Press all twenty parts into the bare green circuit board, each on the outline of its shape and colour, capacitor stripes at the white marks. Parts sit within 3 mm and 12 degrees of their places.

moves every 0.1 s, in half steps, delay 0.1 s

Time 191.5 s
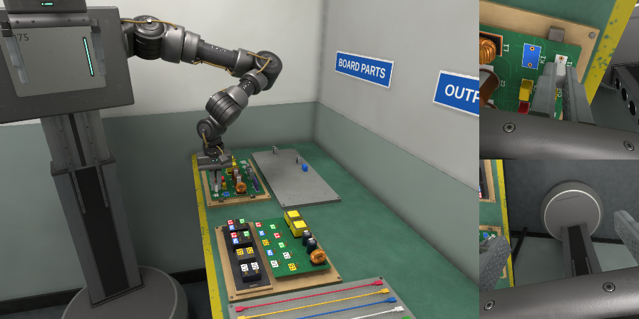C524 R427522390500600500413500450110e361433405 L481631478500600500402500481009e523541516

L500504500
hold
hold
hold
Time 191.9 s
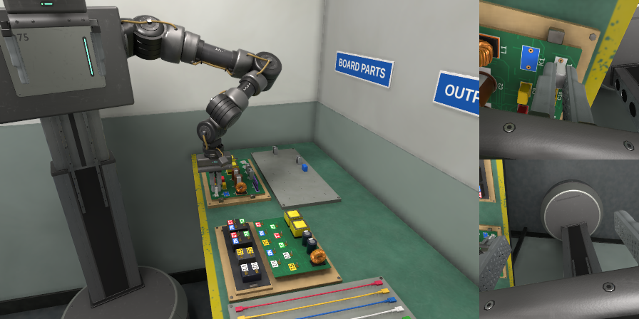C524 R427522390500600500413500450110e361433405 L481632478500600500402500481009e523541517

L498502500
L498508500
L498514500
L500518500
L500524502
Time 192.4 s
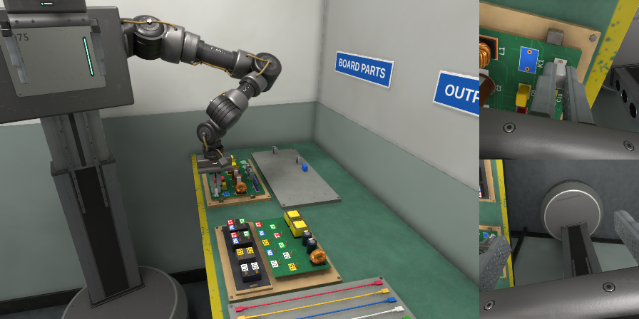C524 R427522390500600500413500450110e361433405 L480634478500600500402500480009e522542516

L500526500
L500502500
hold
hold
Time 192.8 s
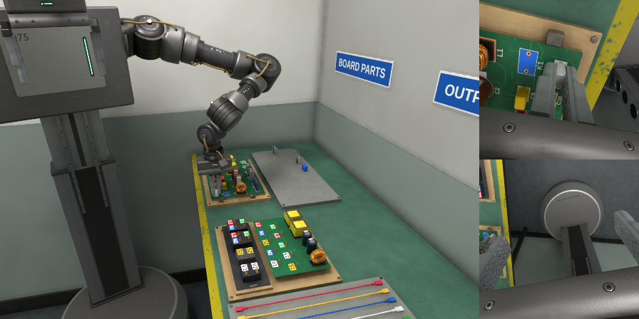C524 R427522390500600500413500450110e361433405 L480635478500600500402500480009e522543517

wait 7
L500500500500500500510
hold
hold
hold
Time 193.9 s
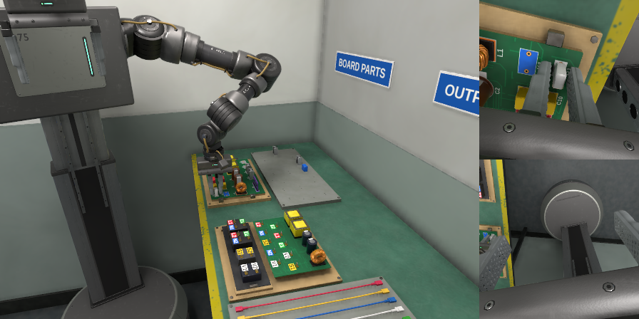C524 R427522390500600500413500450110e361433405 L480635478500600500402500480019e522543517

L500494500
L500484500
L502468500
L507446506
L524434513500500500510
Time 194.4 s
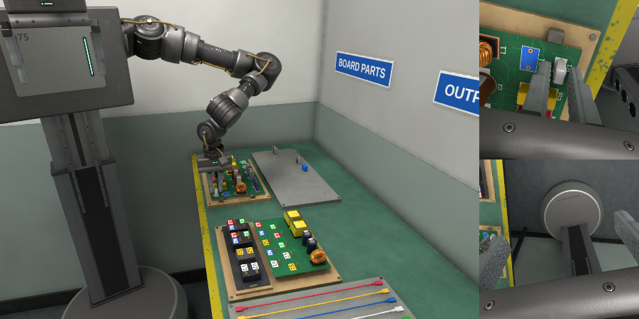C524 R427522390500600500413500450110e361433405 L481632478500600500402500481019e523541517

L555442530
L581460545
L595480554
L599494557
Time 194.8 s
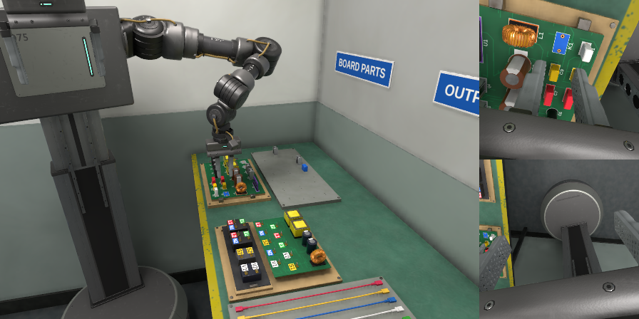C524 R427522389500600500413500450110e361433405 L491620483500600500402500480029e523529529

L601498555
L601498553
L601498553
L601500555
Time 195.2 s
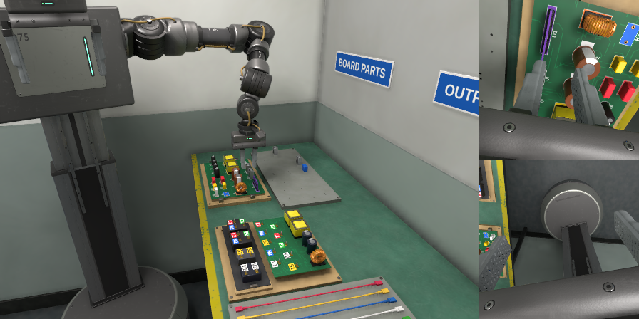C524 R427522390500600500413500450110e361433405 L514619497500600500402500480029e518515548

L599500555
L601500555
L601500555
L601500555
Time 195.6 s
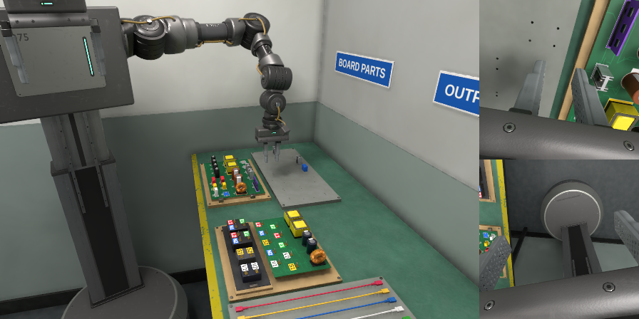C524 R427522390500600500413500450110e361433405 L532619507499600500402499481029e516511552

L601500555
L597506553
L590520549
L575536542
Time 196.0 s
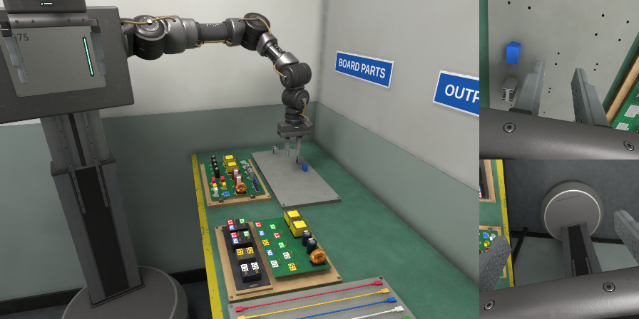C524 R427522390500600500413500450110e361433405 L553620519499600500402499481029e516512551

L550548526
L526550513
L509538504
L500522502
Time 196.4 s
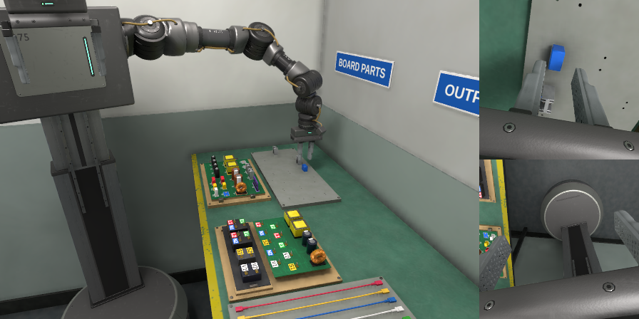C524 R427522390500600500413500450110e361433405 L565630526499600500402499481029e520521543

hold
hold
L500500500
hold
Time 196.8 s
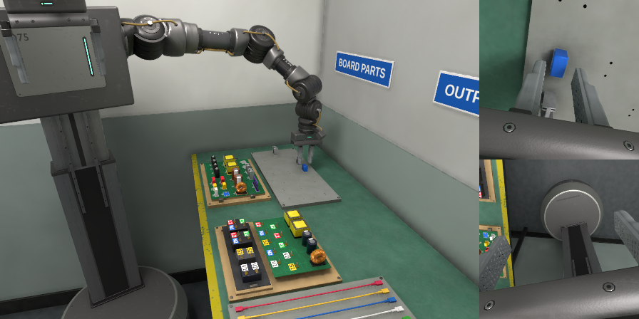C524 R427522390500600500413500450110e361433405 L564631526500600500402500481029e520522543

hold
L500508500
L500518500
L498526500
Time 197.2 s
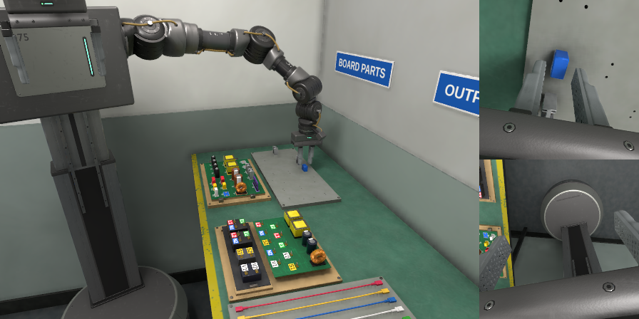C524 R427522390500600500413500450110e361433405 L565633526500600500402500481029e520523542

L500526500
L500520498
L500512500
L498506500
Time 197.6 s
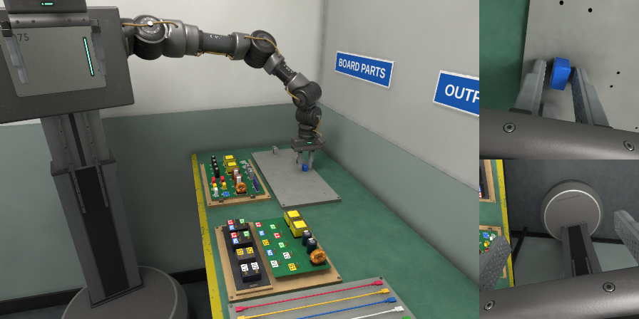C524 R427522390500600500413500450110e361433405 L565638526500600500402500481029e520526540

hold
hold
L500500500500498500471
hold
hold
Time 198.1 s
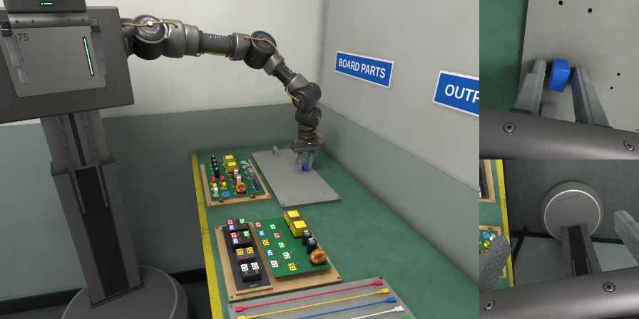C524 R427522390500600500413500450110e361433405 L565638526500600500402500480029e520526540

hold
L500496500
L500488500
L498474500
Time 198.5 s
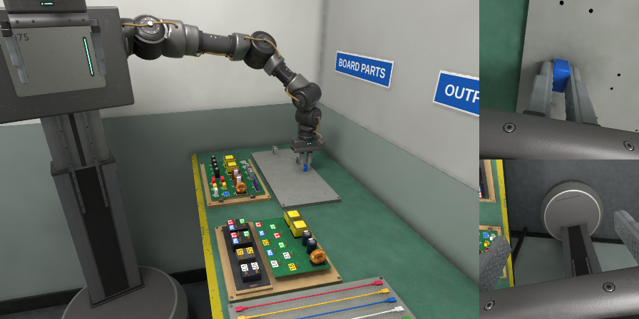C524 R427522390500600500413500450110e361433405 L565638526500600500402500480014e520526540

L493454496
L486434491
L462424478
L438428465
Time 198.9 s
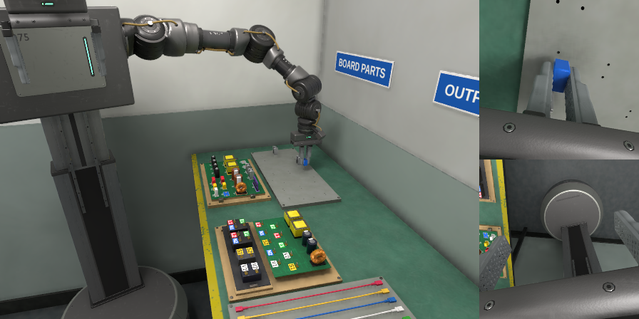C524 R427522390500600500413500450110e361433405 L563629525500600500402500480014e519520544

L418444453
L409466447
L405484444
L405494444
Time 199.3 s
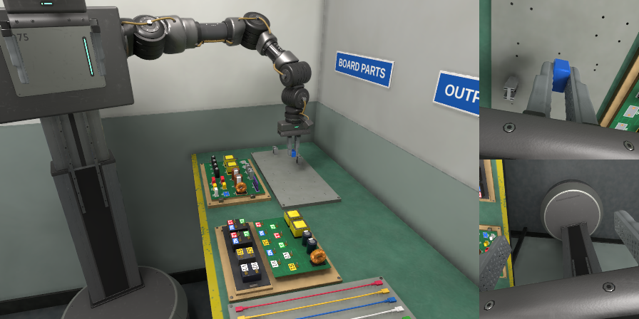C524 R427522390500600500413500450110e361433405 L548618516501600500402501480014e516510552

L401500443
L401500443
L399500443500502500500
L401500443
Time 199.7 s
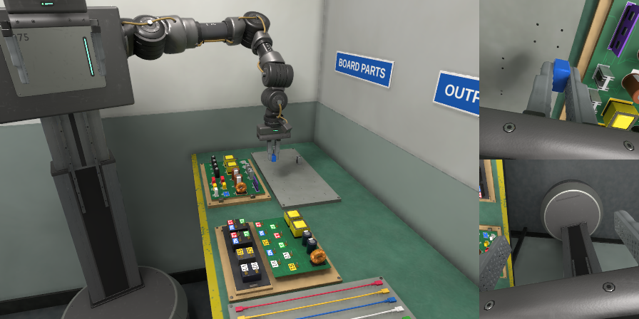C524 R427522390500600500413500450110e361433405 L528617504500600500402500480014e516511551

L403500444
L404502442
L405506444
L405516444e521564418
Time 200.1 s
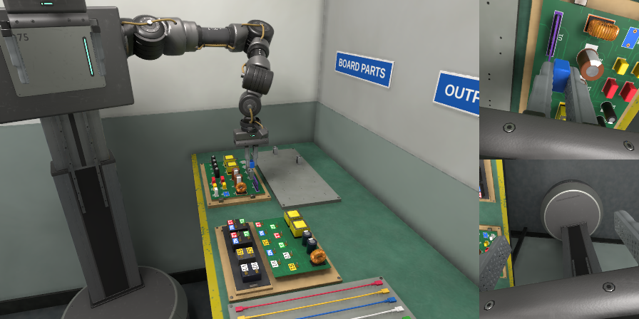C524 R427522390500600500413500450110e361433405 L509617492501600500402501480014e520518544

L416532450e515568415
L433548460
L456558477
L480556490
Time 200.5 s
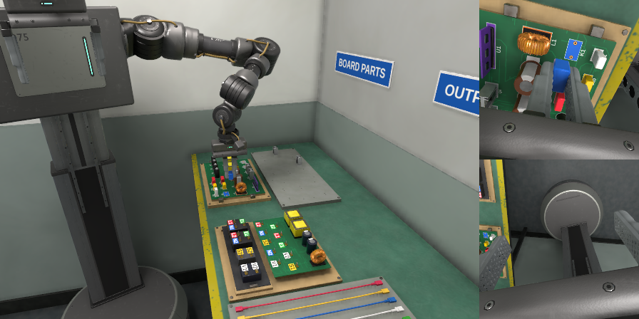C524 R427522390500600500413500450110e361433405 L491623481500600500402500481014e523533528

L492542498
L498526502
L500512500
hold
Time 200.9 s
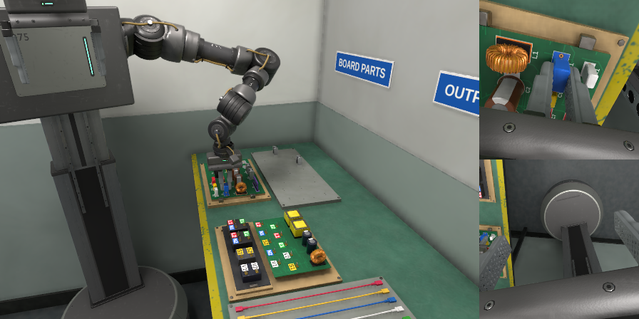C524 R427522390500600500413500450110e361433405 L489632480500600500402500480014e522539525

hold
hold
L500500500
L500502500
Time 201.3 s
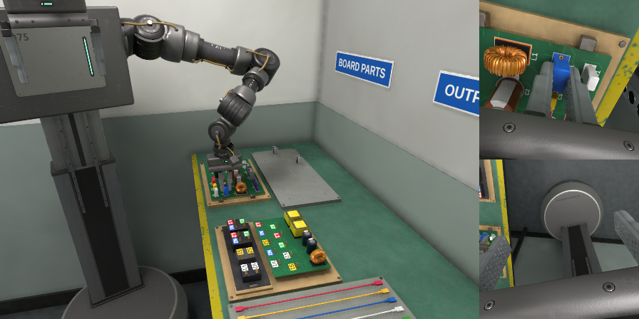C524 R427522390500600500413500450110e361433405 L489633480500600500402500481014e522539525

L500508500
L500512500
L500518500
L500524500
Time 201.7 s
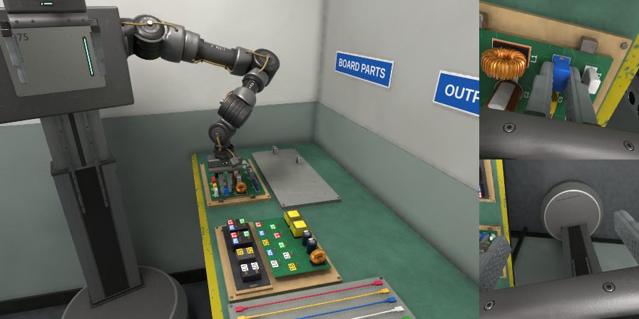C524 R427522390500600500413500450110e361433405 L489635480500600500402500481014e522540525

L500528500
L500530500
L500532500
L500530500
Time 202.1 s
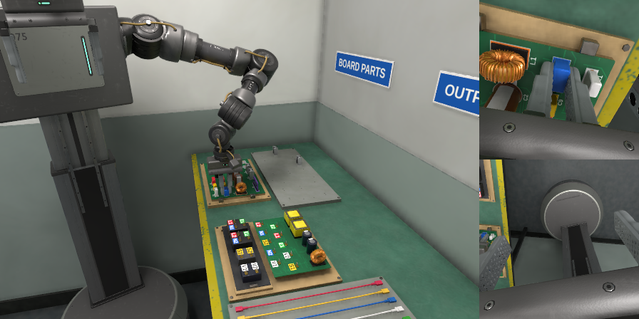C524 R426522390500600500413500450110e361433405 L489636480501600500402500481014e521540525

L500516500
L500504500
L500500500
hold
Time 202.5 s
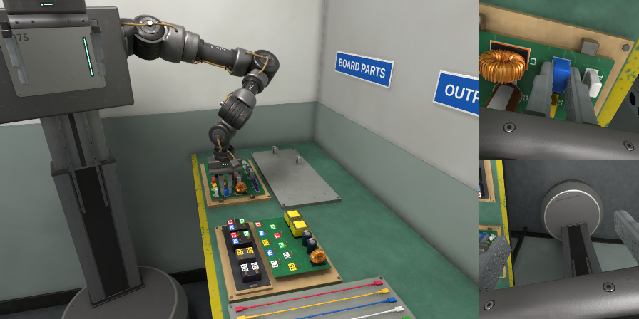C524 R427522390500600500413500450110e361433405 L489636480500600500402500481014e521541525

hold
hold
L500500500500500500510
hold
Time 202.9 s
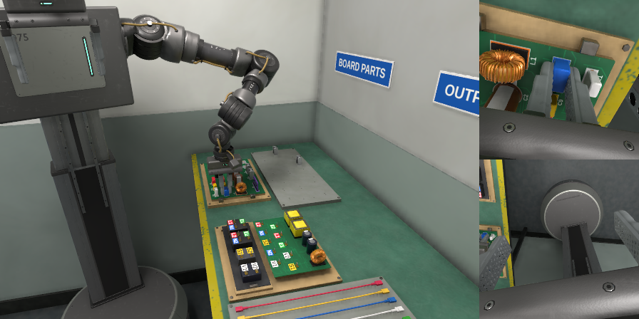C524 R427522390500600500413500450110e361433405 L489636480500600500402500481014e521541525

hold
hold
L498498500
L500490500
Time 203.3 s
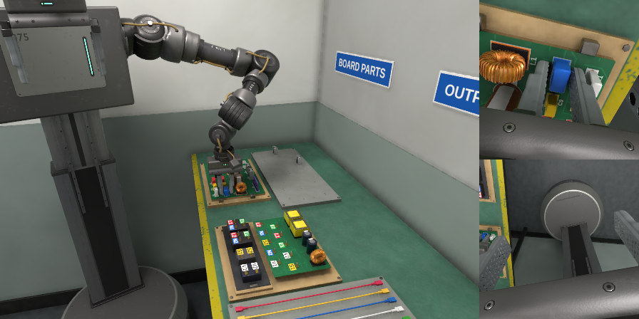C524 R427522390500600500413500450110e361433405 L489636480500600500402500481024e521541525

L500476500
L502456502
L506440509
L518446532
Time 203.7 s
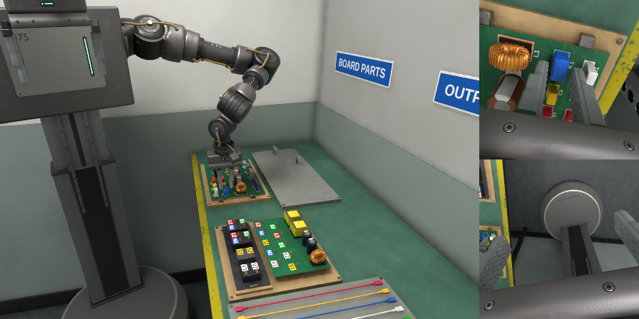C524 R427522390500600500413500450110e361433405 L489629480500600500402500481024e522538525

L532462555502500500506
L543482578
L553494590
L558500597
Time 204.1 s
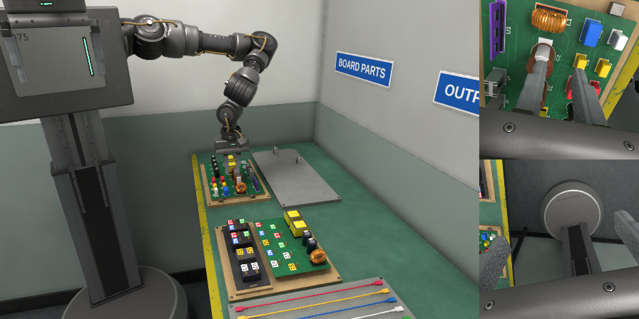C524 R427522390500600500413500450110e361433405 L496622492500600501402500481030e521526537

L558500596
L557498593
L556498595e469432551
L558500597e468440547
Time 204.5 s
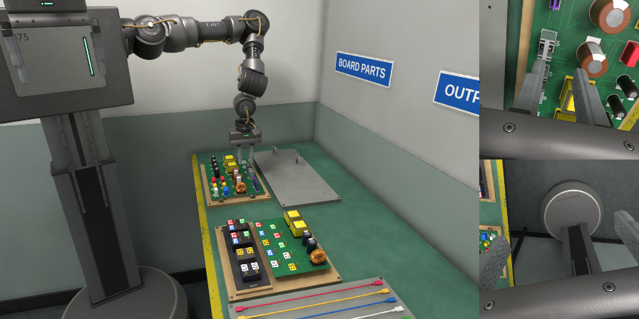C524 R427522390500600500413500450110e361433405 L509622515500600501402500481030e514506555

L558500596
L556500595
L556498595
L556498595
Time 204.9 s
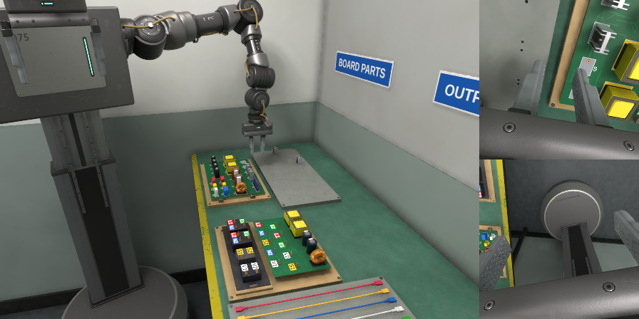C524 R427522390500600500413500450110e361433405 L519622533500600501402500481030e509499560

L556498595
L557500593
L556500595
L553500590e496508507
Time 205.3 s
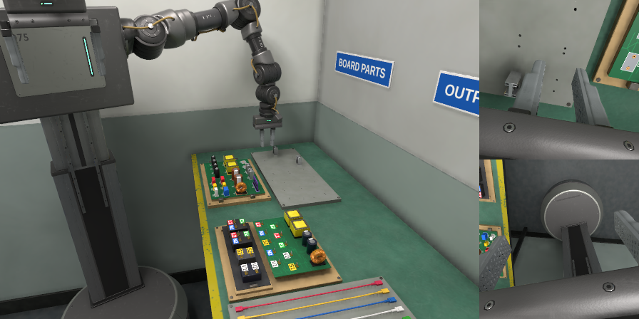C524 R427522390500600500413500450110e361433405 L532622555500600500402500481030e507495562

L546504577e499516506
L532518553e509528496
L518532534
L509534516
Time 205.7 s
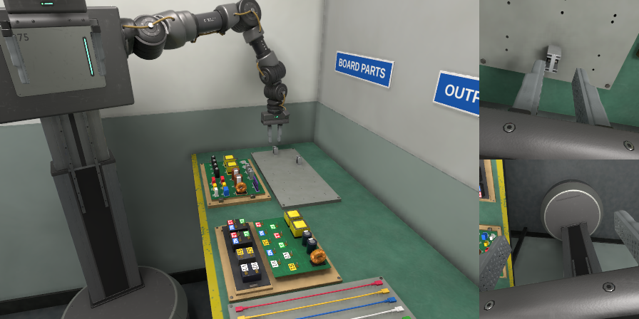C524 R427522390500600500413500450110e361433405 L539625567500600500402500481030e508498562

L503524505
L500512500
hold
hold
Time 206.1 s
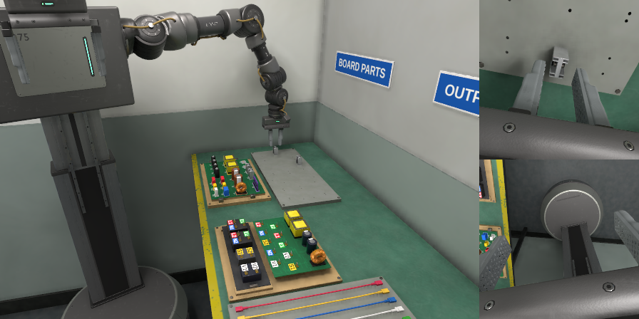C524 R427522390500600500413500450110e361433405 L540629568500600500402500481030e510503560

hold
L500510500
L500522498
L500530498
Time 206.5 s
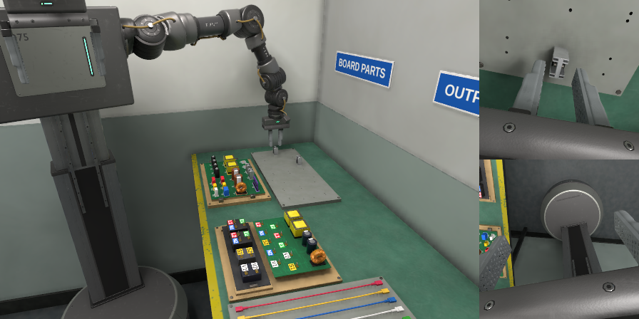C524 R427522390500600500413500450110e361433405 L540631568500600501402500481030e511505559

L498530500
L500524502498500500500
L498514500
L500506500
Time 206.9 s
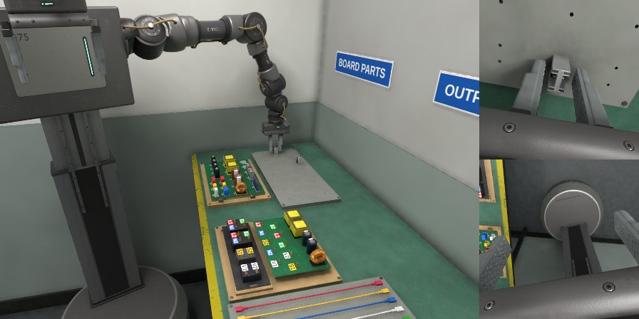C524 R427522390500600500413500450110e361433405 L540636568500600500402500481030e512509558

hold
hold
L498498500500500500470
hold
hold
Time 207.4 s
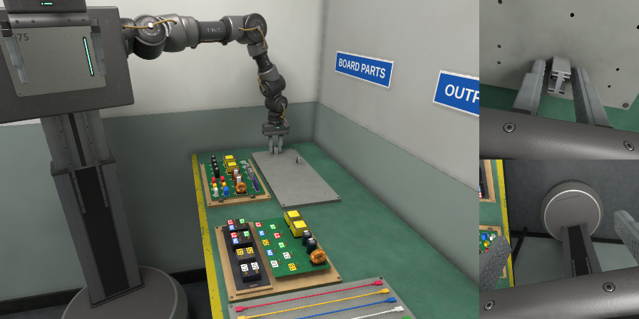C524 R427522390500600500413500450110e361433405 L540636568500600500402500481030e512509557

hold
L500498500
L500488500
L496478497
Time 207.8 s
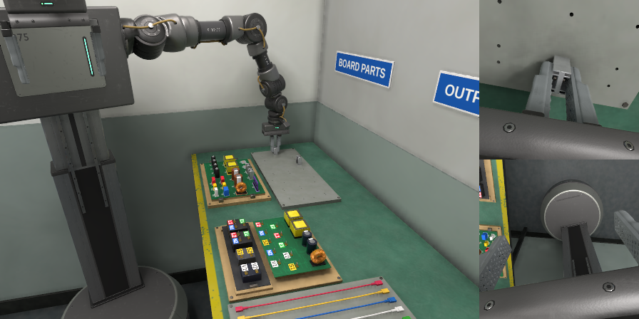C524 R427522390500600500413500450110e361433405 L540636568500600500402500481015e512509557

L478466485
L455462468
L428472453
L412488441
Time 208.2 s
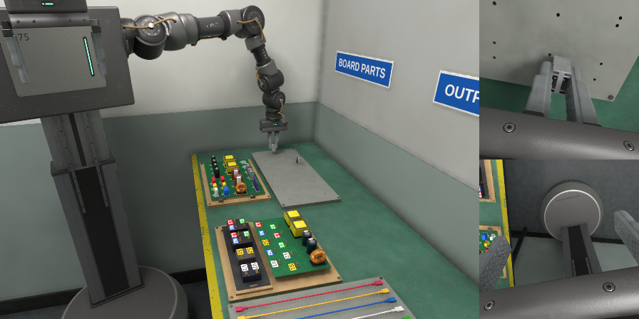C524 R427522390500600500413500450110e361433405 L536630565500600500402500481015e510502560

L405496436e490484510
L409500436e492494509
L414500442e497498504
L426500452e500504502
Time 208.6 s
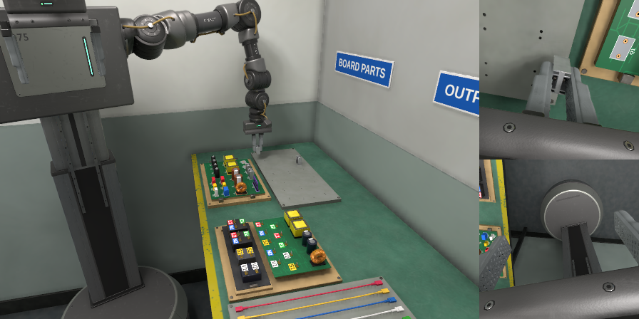C524 R427522390500600500413500450110e361433405 L517629552501600500402501481015e507498563

L442500462e502508498
L459502471
L478508485
L493514496
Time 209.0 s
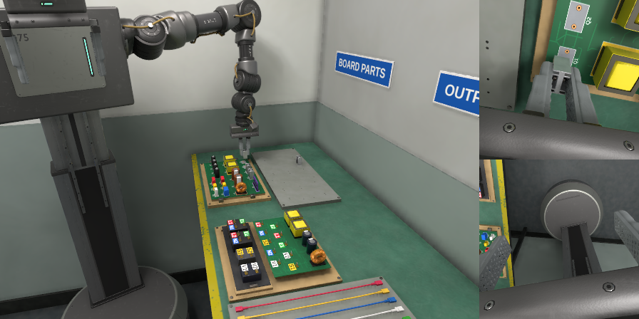C524 R427522390500600500413500450110e361433405 L505629544500600500402500481015e508499562

L500512500
hold
L500500500
hold
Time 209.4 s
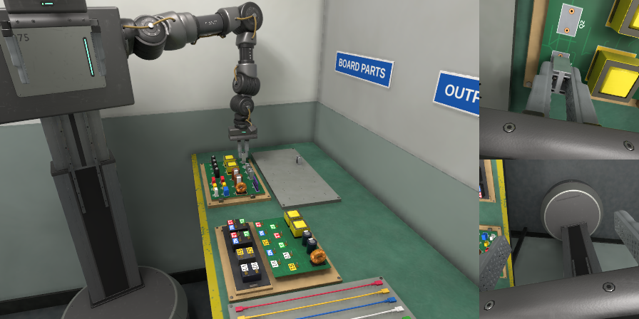C524 R427522390500600500413500450110e361433405 L504631543500600500402500481015e509501561

hold
L500502502
L500504502
L500508500
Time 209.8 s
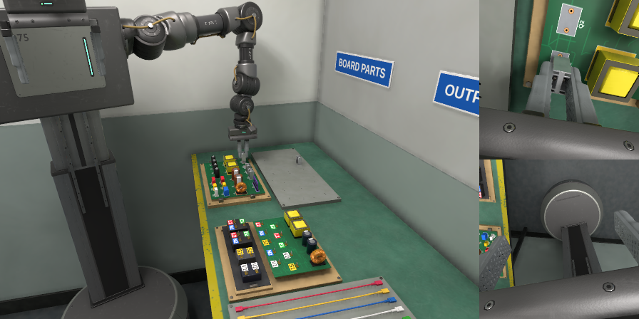C524 R427522390500600500413500450110e361433405 L504631543500600500402500481015e509501561

L500512500
L500520500
L498524500
L500526500
